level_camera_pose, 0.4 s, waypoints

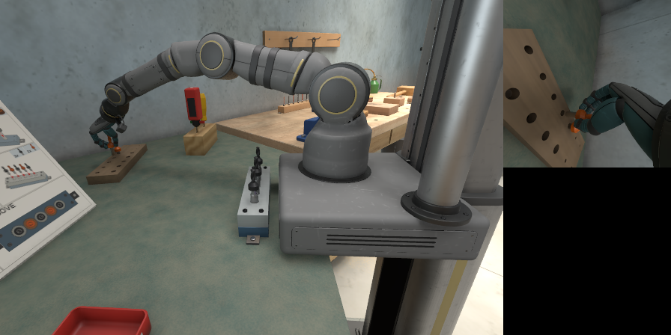R -466 233 778, -5 86 50, -100 0 -10, 15, tips 13 24 105, 20 52 105, 5 52 106. Base. Camera 1167, -2 39 92, 100 4 0
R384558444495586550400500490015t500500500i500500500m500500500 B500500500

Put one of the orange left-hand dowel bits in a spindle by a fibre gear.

R383553445495586550400500491001t501509498i499497499m499496498
